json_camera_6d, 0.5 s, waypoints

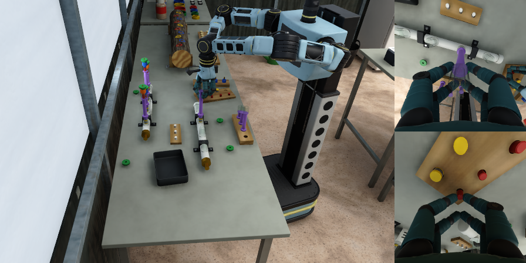R 26 -187 1670, -13 90 41, 90 27 -33, 7, tips 19 -11 130, 19 12 131, -19 6 128, -19 -6 128. L 37 -168 1389, -2 81 58, -34 -55 76, 18, tips 19 16 129, 19 -18 131, -19 -9 128, -19 9 128. Base. Camera 904, 2 -79 -61
{"right": {"position": [0.026, -0.187, 1.670], "rotation": [0.408, -0.332, 0.851, 0.905, 0.275, -0.326], "gripper": 0.007, "thumb": [0.019, -0.011, 0.130], "index": [0.019, 0.012, 0.131], "middle": [-0.019, 0.006, 0.128], "ring": [-0.019, -0.006, 0.128]}, "left": {"position": [0.037, -0.168, 1.389], "rotation": [-0.941, 0.185, -0.284, -0.338, -0.554, 0.760], "gripper": 0.018, "thumb": [0.019, 0.016, 0.129], "index": [0.019, -0.018, 0.131], "middle": [-0.019, -0.009, 0.128], "ring": [-0.019, 0.009, 0.128]}, "base": [0.000, 0.000, 0.000]}

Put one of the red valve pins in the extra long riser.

{"right": {"position": [0.011, -0.241, 1.497], "rotation": [0.408, -0.331, 0.851, 0.905, 0.274, -0.326], "gripper": 0.000, "thumb": [0.019, -0.006, 0.128], "index": [0.019, 0.002, 0.127], "middle": [-0.019, 0.004, 0.127], "ring": [-0.019, -0.004, 0.127]}, "left": {"position": [0.147, -0.192, 1.399], "rotation": [-0.875, 0.277, -0.397, -0.484, -0.526, 0.699], "gripper": 0.037, "thumb": [0.019, 0.026, 0.131], "index": [0.019, -0.027, 0.131], "middle": [-0.019, -0.026, 0.131], "ring": [-0.019, 0.026, 0.131]}, "base": [0.000, 0.000, 0.000]}
